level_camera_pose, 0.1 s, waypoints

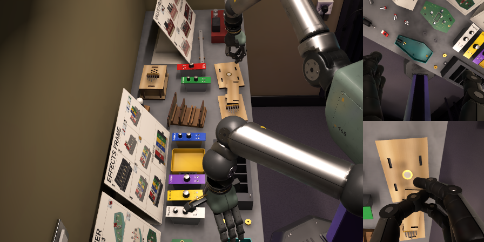R 175 1194 1441, 11 99 1, 99 -11 10, 0, tips 0 0 140, 23 -6 142, 0 10 148, -23 -6 142. L 39 976 535, 0 100 0, -41 0 91, 126, tips 0 76 145, 23 -74 147, 0 -74 147, -23 -74 147. Base. Camera 1304, -5 74 67, 100 6 0
R544798610511599501599489510000t500500500i500500500m500500500r500500500 L510744384500600500459500591126t500500500i500500500m500500500r500500500 B500500500

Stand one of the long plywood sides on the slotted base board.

R544799610511599501599489509026t500470509i500549510m500518505r500549510
